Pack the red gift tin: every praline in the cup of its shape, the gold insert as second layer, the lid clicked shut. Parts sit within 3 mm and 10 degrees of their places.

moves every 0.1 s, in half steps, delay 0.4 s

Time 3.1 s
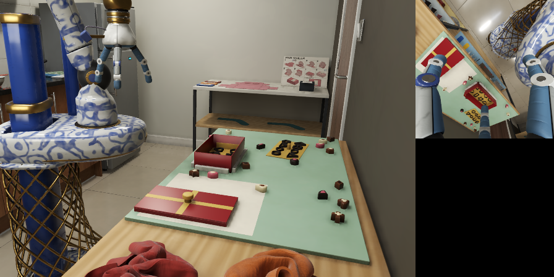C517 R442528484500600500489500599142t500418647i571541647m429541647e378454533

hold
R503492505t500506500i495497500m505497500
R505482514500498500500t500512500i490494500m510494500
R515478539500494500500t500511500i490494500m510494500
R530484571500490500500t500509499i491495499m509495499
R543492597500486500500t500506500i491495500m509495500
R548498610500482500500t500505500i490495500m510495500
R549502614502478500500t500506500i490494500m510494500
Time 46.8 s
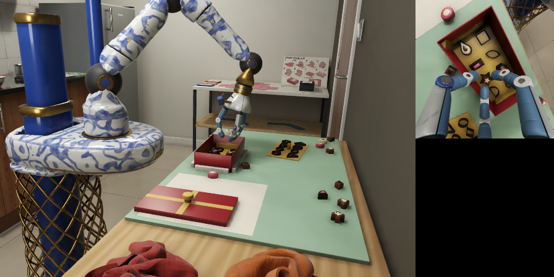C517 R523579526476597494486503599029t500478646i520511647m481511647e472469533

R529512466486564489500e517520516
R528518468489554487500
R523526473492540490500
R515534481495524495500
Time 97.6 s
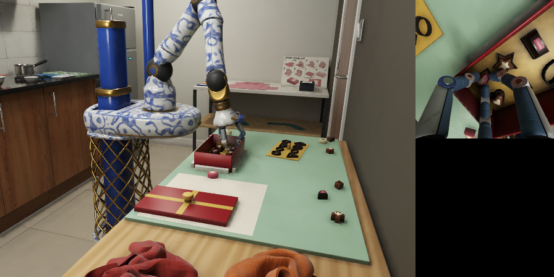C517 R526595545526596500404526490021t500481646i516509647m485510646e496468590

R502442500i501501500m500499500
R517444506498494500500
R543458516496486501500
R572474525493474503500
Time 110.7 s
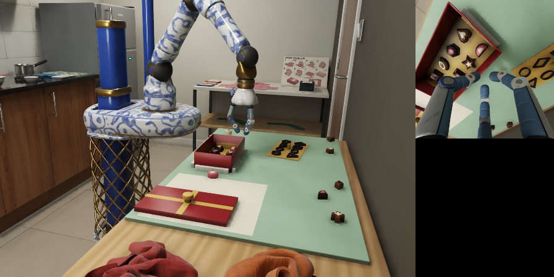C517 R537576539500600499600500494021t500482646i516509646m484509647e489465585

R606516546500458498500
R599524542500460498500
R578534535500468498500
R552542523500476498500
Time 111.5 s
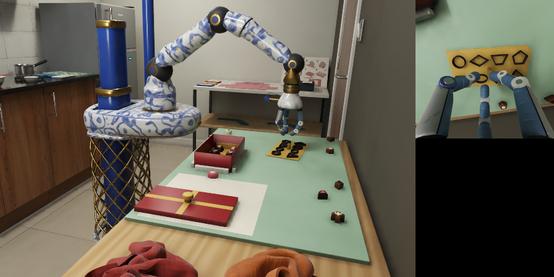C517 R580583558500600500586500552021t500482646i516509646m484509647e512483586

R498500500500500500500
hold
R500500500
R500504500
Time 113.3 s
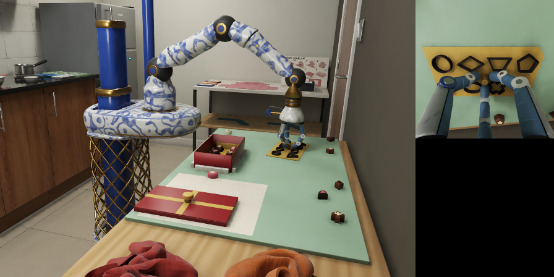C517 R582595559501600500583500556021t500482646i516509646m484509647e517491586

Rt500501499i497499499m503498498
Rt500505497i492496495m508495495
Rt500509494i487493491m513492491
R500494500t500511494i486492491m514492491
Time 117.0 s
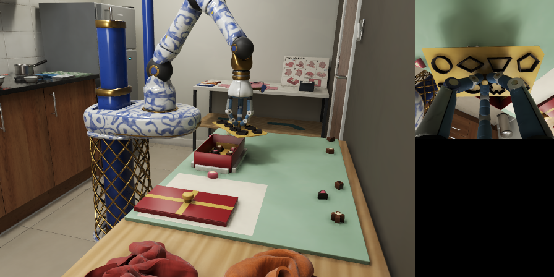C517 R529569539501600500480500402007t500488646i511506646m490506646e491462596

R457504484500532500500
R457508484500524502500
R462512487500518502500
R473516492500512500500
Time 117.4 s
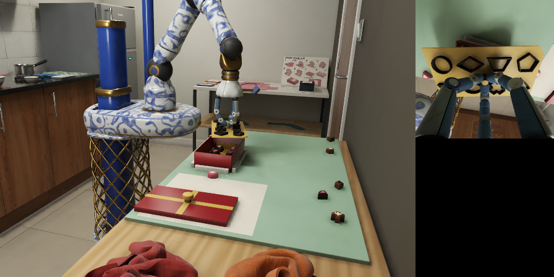C517 R521569536501600500448500415007t500488646i511506646m490506646e489461596

R485514494
hold
hold
hold
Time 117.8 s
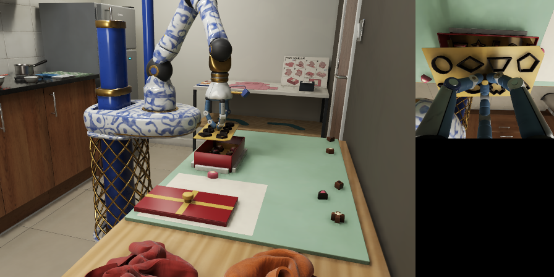C517 R511571532500600500429500429007t500488646i511506646m490506646e488461595

R504506499500502502500
R509514498499504504500
R515520495499504506500
R518522494497502505500
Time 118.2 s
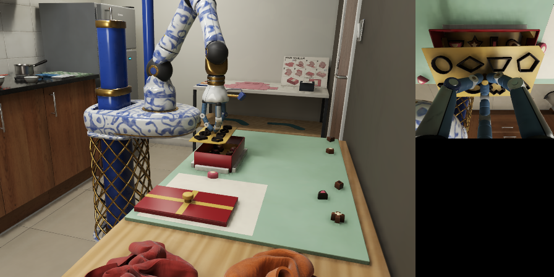C517 R509573531501600500428500431007t500488646i511506646m490506646e489461593

R518522494497500503500
R514518495500500502500
R509514496500500502500
R509510498
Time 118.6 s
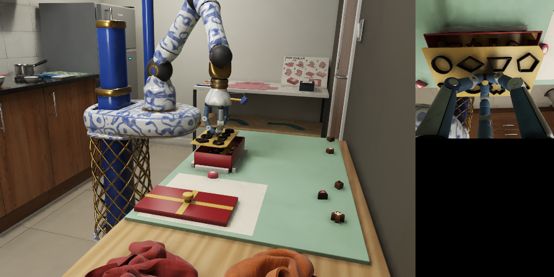C517 R511576531497600499426497433007t500488646i511506646m490506646e492464593

R508506502
R508502502
R507500504
R505500503
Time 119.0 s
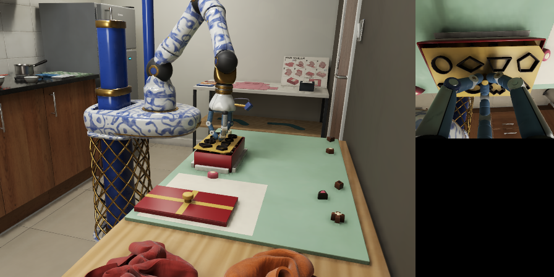C517 R514580530495600498426495433007t500488646i511506646m490506646e497467592

R502502500501500496500
R500504500501500494500
R498504500501500494500
R496506499501500494500
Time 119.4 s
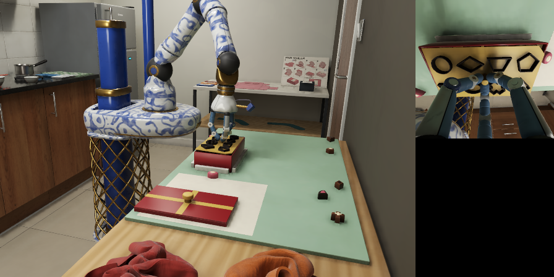C517 R515581530495600498426495433007t500488646i511506646m490506646e498468592

R496506499
R498504500500500498500
R498502500
hold
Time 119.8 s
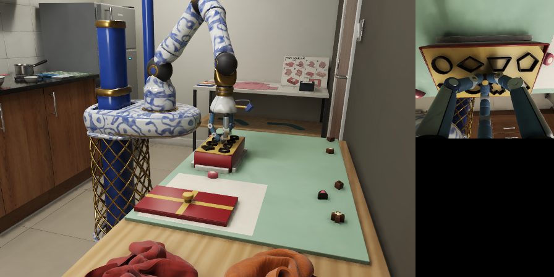C517 R515582530499600499426499433007t500488646i511506646m490506646e497467590

hold
hold
R500504500
R500508500
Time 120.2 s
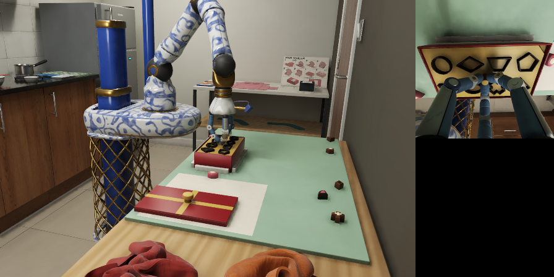C517 R515583530501600499426500433007t500488646i511506646m490506646e496467589

R500514500
R500516500498502500500
R500518500
R500516502500500500500
R500512502
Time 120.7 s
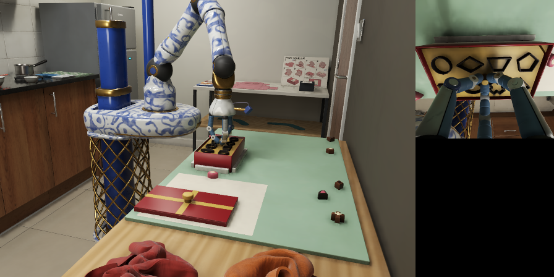C517 R515584530500600499426500433007t500488646i511506646m490506646e496468589

R500508500
hold
hold
hold
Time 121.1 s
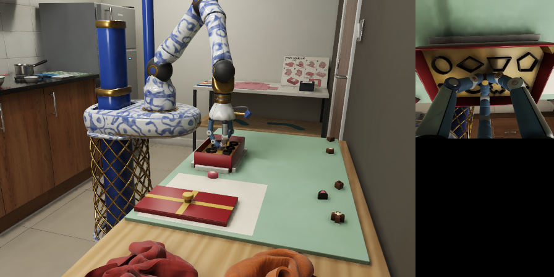C517 R515588530501600499426500433007t500488646i511506646m490506646e498469588

Rt500505498i493496497m507496497
Rt500499500i499500500m501500500
Ri501500500m499500500
Rt500499500i501501500m499501500
Rt500498499i502501499m498501499
Rt500497499i502501499m498501499
Rt500491500i508505500m492505500
Rt500489500i509506500m489506500
Rt500491501
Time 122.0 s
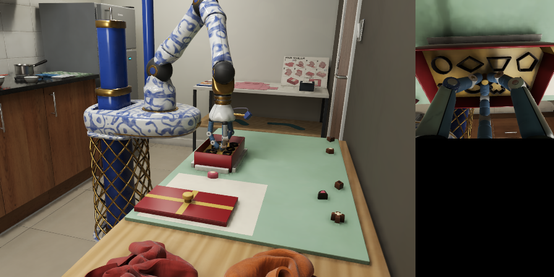C517 R515589530501600499426500433011t500486646i512507647m489506647e498470587

hold
hold
Rt500498501
R500492500
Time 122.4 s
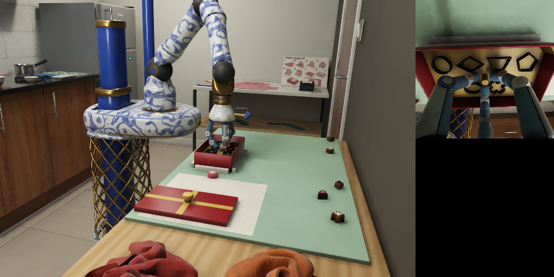C517 R515589530501600499426500433025t500478646i518510646m483510646e498470587

R500476500t500497501
R503466515500498500500t500499500
R506466543500496500500
R511474577500492500500
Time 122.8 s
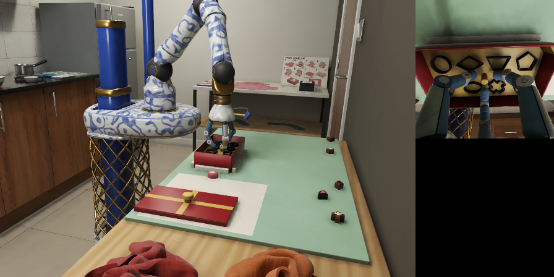C517 R515589530501600499426500433035t500475646i522513646m477513646e498470587

R514482604500486500500
R518492622502482500500
R519496626501480502500
R519498626501478502500
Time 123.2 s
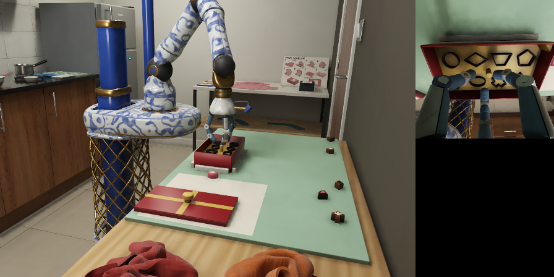C517 R515583534501600499427500432036t500473647i522513646m477513646e495466592

R519500626502478500500
R517504625502478500500
R517506625502478500500
R518508623502480500500
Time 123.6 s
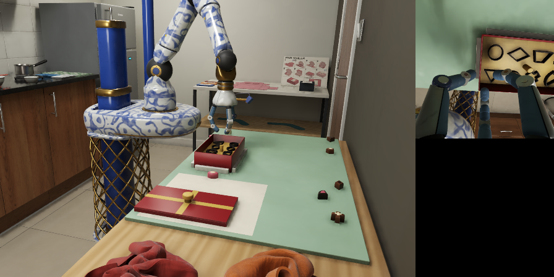C517 R519581558501600499435499424036t500473647i522513646m477513646e488458606

R518510622502480500500
R517518609502480499500
R512528589502484499500
R508532560502490500500
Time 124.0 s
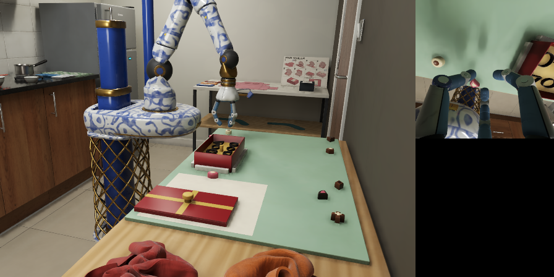C517 R523581586500600499449499414036t500473647i522513646m477513646e481455616

R506532528
R502524509502498499500
hold
hold
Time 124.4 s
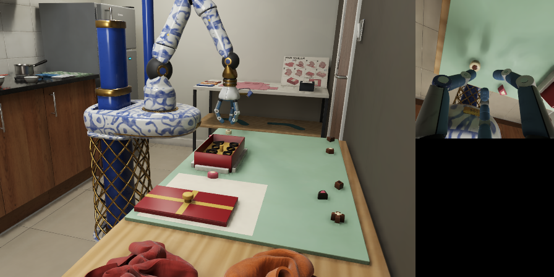C517 R526584607501600499460499408036t500473647i522513646m477513646e482456624

hold
hold
R500504500
R502512500
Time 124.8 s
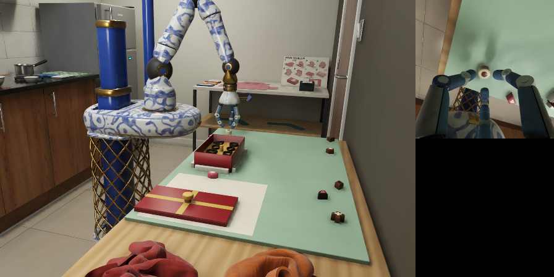C517 R527590613501600500464500407036t500473647i522513646m477513646e486458626

R502520500e521512507
R500524500501500502500e523514506
R500522500e522514501
R500518500
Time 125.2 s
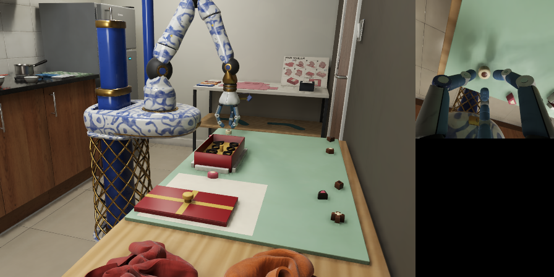C517 R527591613501600500464500407036t500473647i522513646m477513646e487458626

R500510500
hold
hold
Rt500503500i499499500m502499500
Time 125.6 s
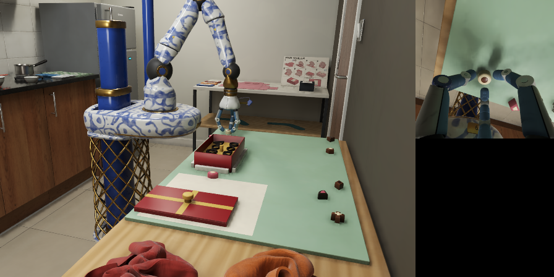C517 R527595613500600501464501407036t500473647i522513646m477513646e491461627

Rt500505500i497498500m504498500
Rt500505500
Rt500505500i497498500m504498500
Rt500505500i497498500m504498500
Rt500505500i497498500m504498500
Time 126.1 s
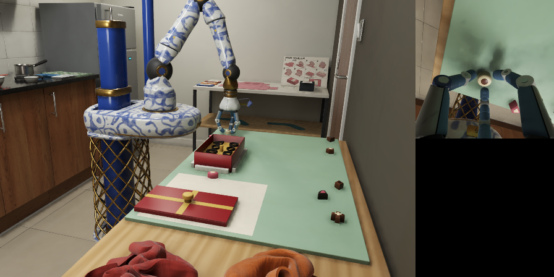C517 R527597613500600501464501407034t500475647i522513646m478513646e493462626

Rt500503500i497498500m504498500
Rt500502499i499499499m502499499
R500498500t500503498i497498498m503498498
R500488500
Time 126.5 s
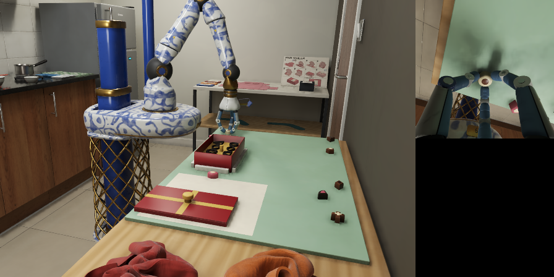C517 R527597613500600501464501407025t500481647i518511646m482511647e493462626

R500472498
R501450486500506498500
R501436469502512499500
R499440436502522499500
R498454403503532497500
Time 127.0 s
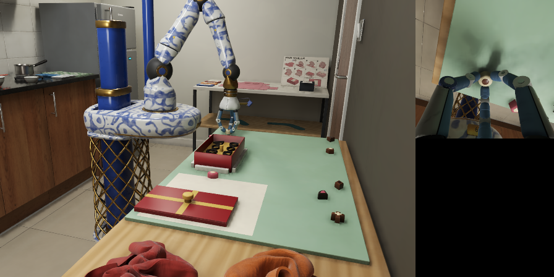C517 R527596613500600501464501407023t500482646i518510646m483510646e492461627

R499470385503538495500
R499482376503542495500
R499490374503544495500
R499494374502544492500
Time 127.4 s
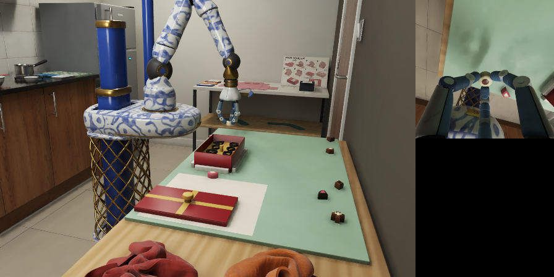C517 R527584606502600502455502411023t500482646i518510646m483510646e481456623

R497498376502544492500
R496500378499542494500
R499508393499536494500
R498516413499528494500
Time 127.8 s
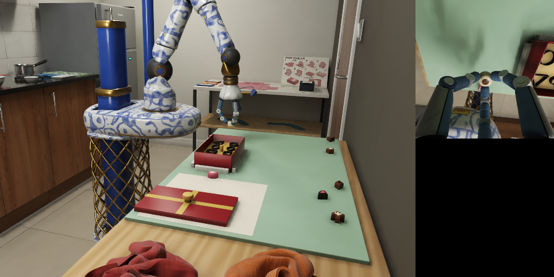C517 R527579580507600504431508428023t500482646i518510646m483510646e482456613

R498526446499518498500
R500532475498508500500
R502528492
R500520500i497499499m503497498
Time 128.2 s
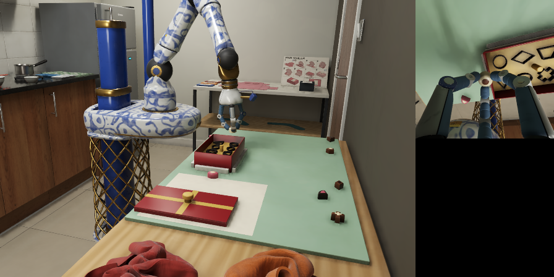C517 R527579557512599503414512450023t500482646i518510646m483510646e490460603

hold
R500502502
hold
hold
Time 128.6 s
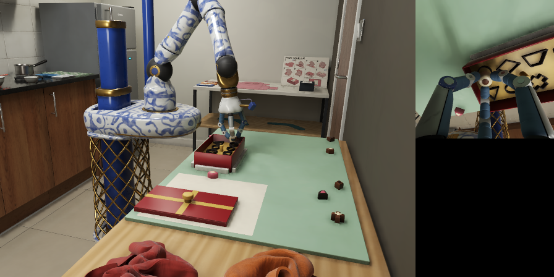C517 R527584547514599502409514460023t500482646i518510646m483510646e495465597

R504500501501500504500
R508500500502500509500
R506500499502500509500
R502502500501500506500
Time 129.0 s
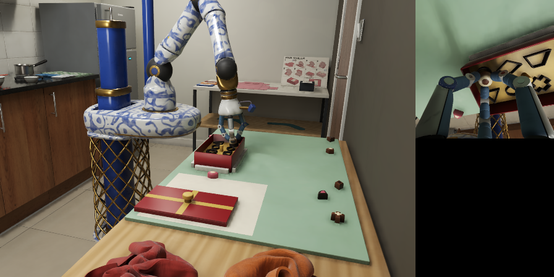C517 R527586547515599501410514460023t500482646i518511646m483510646e496465597

R500504500
R500506500
R500508500
R500508500
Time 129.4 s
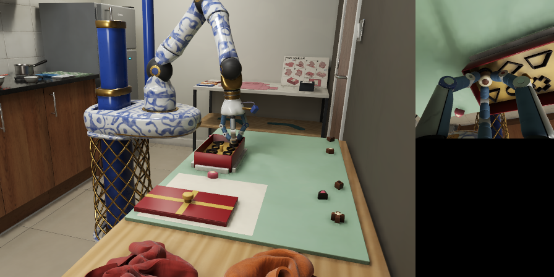C517 R528586547510599503409510460023t500482646i518511646m483510646e498467598

hold
hold
Ri498498499m503499499
hold
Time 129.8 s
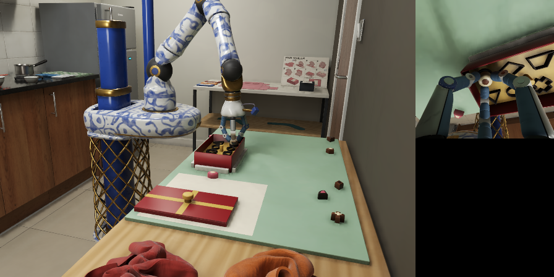C517 R528588547509600502409509460023t500482646i518511646m483510646e500467598

Rt500502499
Rt500501500i499500500m501499500
Rt500499500i500501500m499500500
Rt500498500i501501500m498500500
Rt500498500i502501500m498501500
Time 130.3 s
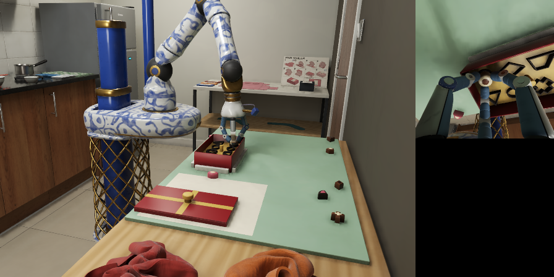C517 R528588547509600502409509460023t500482646i518510646m483510646e500468598

hold
R500498500t500497500i501500500
R500482500
R500462498
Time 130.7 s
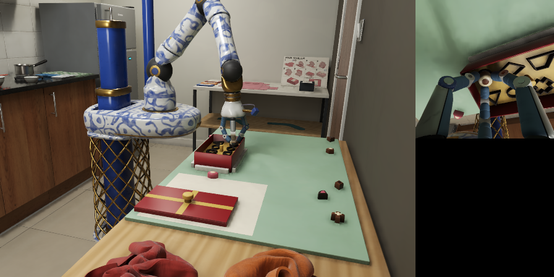C517 R528588547509600502409509460025t500480647i518511646m482511646e500468598

R496452491
R491452477
R480466444500500502500
R468480410499502504500
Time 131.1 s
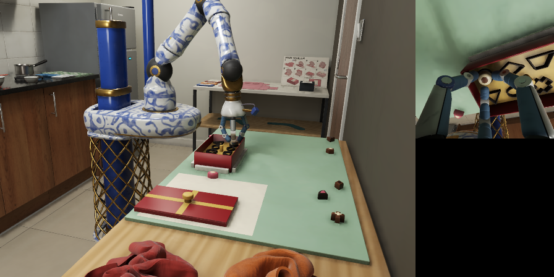C517 R528587547509600502409509460029t500478647i520511646m480511646e499467598

R460492390
R458500383499502504500
R456506381499502506500
R456510381
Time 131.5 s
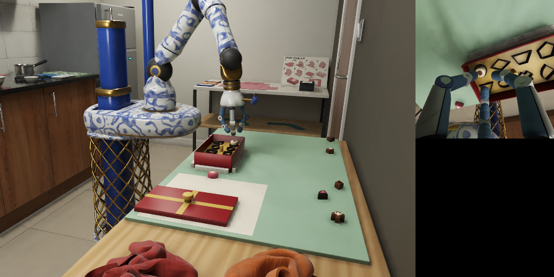C517 R526577541508600502409508460030t500477647i520511646m480511646e496464598

R458516383497500503500
R460526390497502505500
R469542415
R479550442
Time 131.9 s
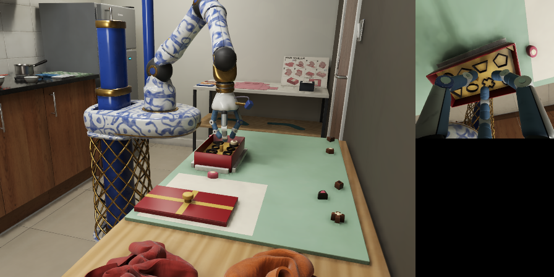C517 R517577516505600502408505461030t500477647i520511646m480511646e499472583

R489544469496500501500
R496534489
R500518500
R500506500
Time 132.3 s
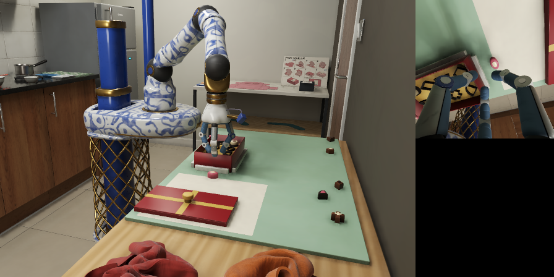C517 R508583494501600501408502462030t500477647i520511646m480511646e499485566

R500500500500500500500
hold
hold
R502506500t500498500i502501500m498501500
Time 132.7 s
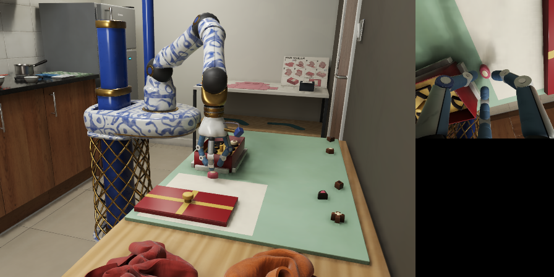C517 R507590489501600500408501462030t500477647i520511646m480511646e500490562

R502512500500498500500
R502518500500496500500
R500522502
R500524502
R500520500
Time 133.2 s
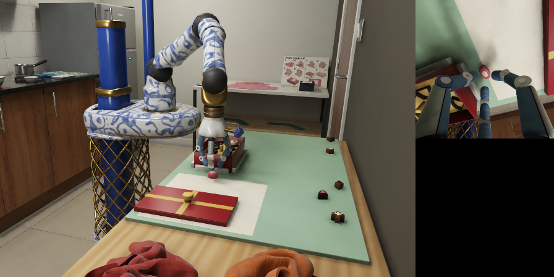C517 R507591489501600500408501462030t500476647i520511646m480512646e500491562

hold
R500502500
hold
hold
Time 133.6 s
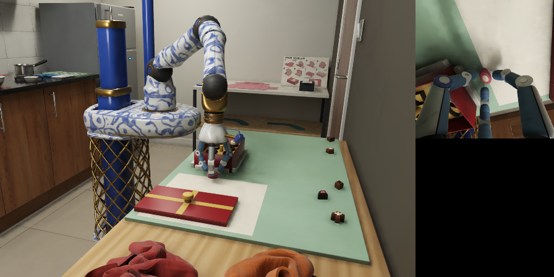C517 R507595490501600500408501460034t500475647i521512646m478512646e500493560

Rt500503500i499499500m502499500
Rt500505500i497498500m504498500
Rt500505500
Rt500505500i496498500m504498500
Rt500505500i496498500m504497500
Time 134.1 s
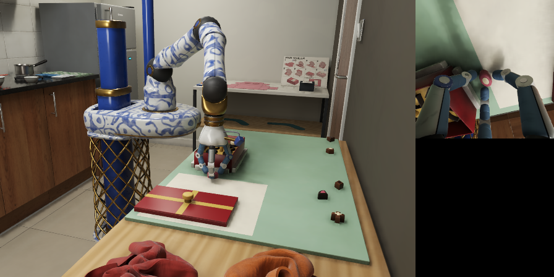C517 R507596489501600500408501460034t500475647i521512646m478512646e500494560

Rt500505500m504497500
Rt500501500i500500501m501500500
Rt500503498i497498498m504498498
R500498500
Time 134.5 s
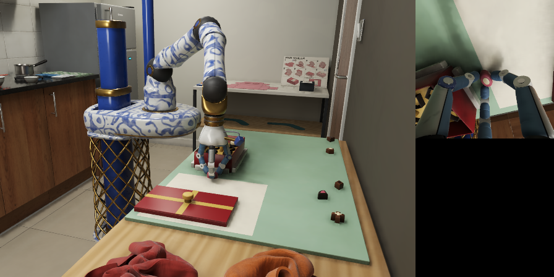C517 R507596489501600500408501460024t500481647i518510646m482510647e500494560

R500488500m503498498
R500472502500498500500t500502499
R500448508500492500500
R502430519500480500500e496456532
R504430542500460500500
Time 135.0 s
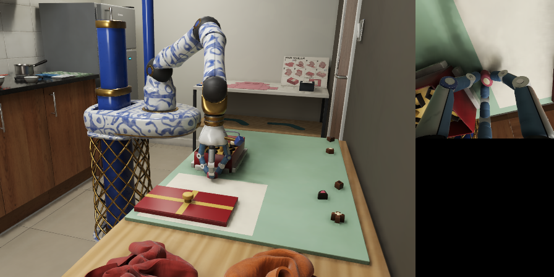C517 R507596489501600500408501460021t500482646i518510646m484510647e500493560

R506442563500442500500
R506456579501430502500
R506470588501424502500
R507482592502422500500
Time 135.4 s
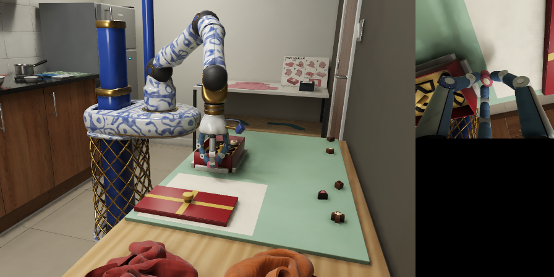C517 R507586491501600499411501454021t500482646i518510646m484510646e499487564

R506490594502422500500
R506498594502422500500
R507506592501424502500
R506520586501434502500
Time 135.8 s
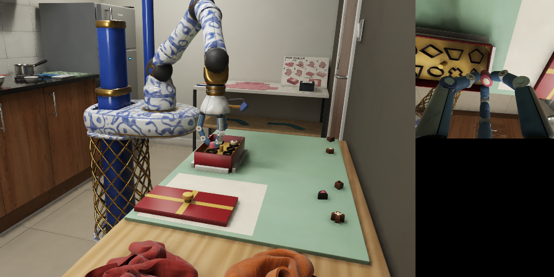C517 R508576507501600499443500418021t500482646i518510646m484510646e495473577

R505532575502448500500
R501540548500468500500
R501542523500486500500
R501534506
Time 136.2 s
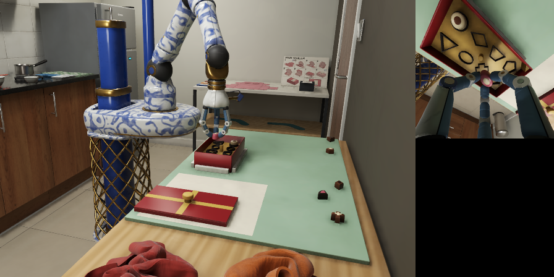C517 R509576527501600499497499400021t500482646i518510646m484509646e487463587

R500522502
R500510500
hold
hold
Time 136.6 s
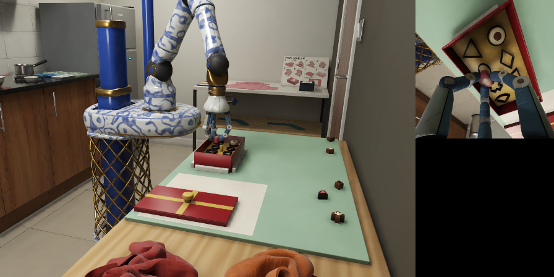C517 R510584538500600499523499403021t500482646i518510646m484509646e487462589

hold
R498498500500498500500
R496500499
R496502501500498500500
